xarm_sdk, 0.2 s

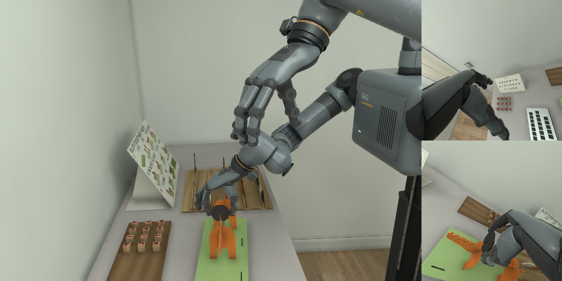R 592 45 200, -1 -2 -100, 94 -34 0, 64, tips 17 15 124, 26 78 125, 6 113 124, -18 107 119. L 539 334 533, 0 0 -100, -91 -42 0, 96, tips 17 13 122, 29 -106 123, 6 -107 125, -18 -107 121. Base. Camera 686 844 701, -9 -94 -34, -99 11 -4
right.set_servo_cartesian([591.7, 44.8, 200.4, 179.9, 1.3, 70.2])
right.set_gripper_position(566)
right.move_thumb(16.9, 15.2, 124.0)
right.move_index(26.4, 78.0, 125.0)
right.move_middle(5.6, 113.2, 124.0)
right.move_ring(-18.0, 106.9, 119.1)
left.set_servo_cartesian([539.1, 334.3, 532.7, 179.9, 0.0, -65.1])
left.set_gripper_position(850)
left.move_thumb(16.9, 12.6, 122.0)
left.move_index(29.1, -106.0, 123.5)
left.move_middle(5.6, -106.9, 124.6)
left.move_ring(-18.0, -107.0, 121.0)
base.move(0.0, 0.0, 0.0)

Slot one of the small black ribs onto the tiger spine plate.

right.set_servo_cartesian([591.3, 45.4, 176.9, 180.0, 1.2, 70.0])
right.set_gripper_position(433)
right.move_thumb(16.6, 17.8, 123.8)
right.move_index(26.4, 75.2, 124.8)
right.move_middle(5.6, 113.4, 123.9)
right.move_ring(-17.8, 107.1, 119.1)
left.set_servo_cartesian([539.3, 333.0, 532.8, 179.9, 0.0, -65.1])
